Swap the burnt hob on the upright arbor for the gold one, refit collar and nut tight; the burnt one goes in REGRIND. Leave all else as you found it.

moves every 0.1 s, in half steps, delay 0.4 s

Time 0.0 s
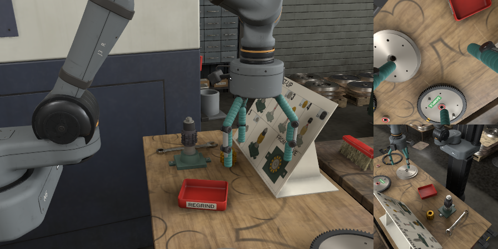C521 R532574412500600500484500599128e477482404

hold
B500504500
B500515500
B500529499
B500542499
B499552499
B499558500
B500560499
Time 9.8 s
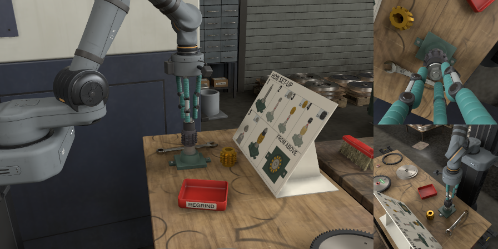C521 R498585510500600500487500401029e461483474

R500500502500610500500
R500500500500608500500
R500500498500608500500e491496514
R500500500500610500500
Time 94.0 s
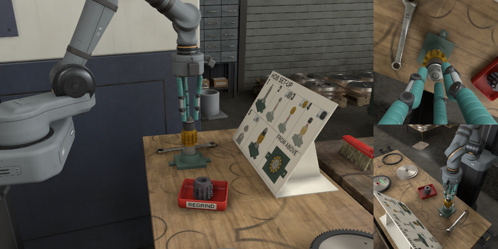C521 R499585509500600500600500498029e453482485

R500500500500386502500
R500500500502386500500
R500500500502386500500
R500500500500386500500
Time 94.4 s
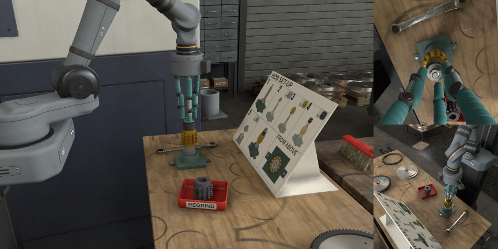C521 R499585509501600500566500575029e455482483

R500500502500386502500
R500500502500386502500
R500500500500386500500
R500500500500386500500
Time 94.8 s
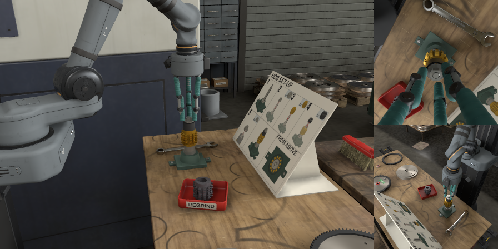C521 R499585509500600500484500599029e456481480

R500500500500386500500
R500500500500384500500
R500500500500386502500
R500500500500386502500
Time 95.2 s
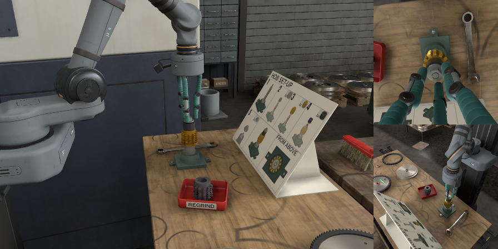C521 R498585509500600500414500552029e458482478

R500500500500386500500
R500500500500386500500
R500500500500386500500
R500500500500412500478
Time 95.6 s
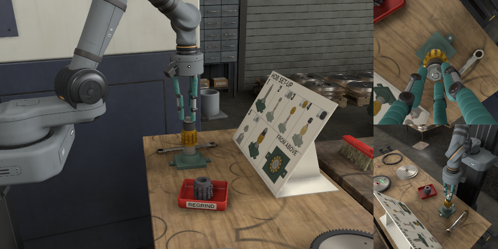C521 R498585509500600500405500468029e460482476

R500500500500458500500
hold
R500500500
hold
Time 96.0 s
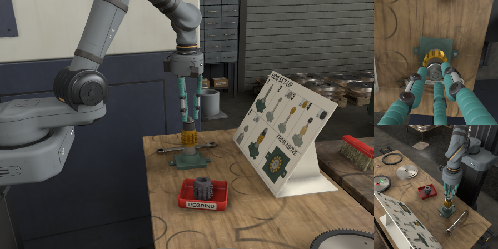C521 R498585510500600500462500408029e461483474

hold
hold
hold
R500500500500526500500
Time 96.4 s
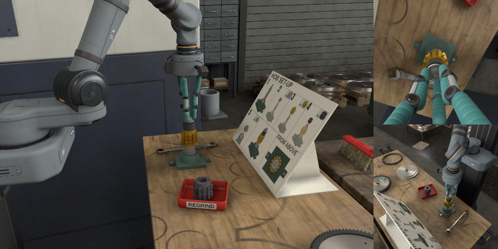C521 R498585509500600500472500404018e461483474

R500500500500572500500
R500500500500604500500e493494513
R500500500500612500500
R500500500500614500500
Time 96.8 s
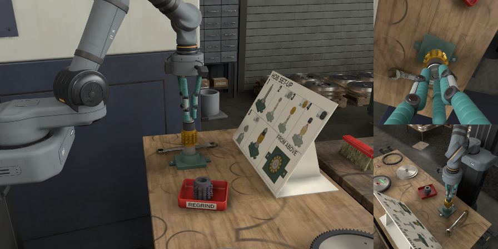C521 R498585509500600500469500405017e461483474

R500500500502616500500
R500500500500616500500
R500500500500614500500
R500500500500614500500
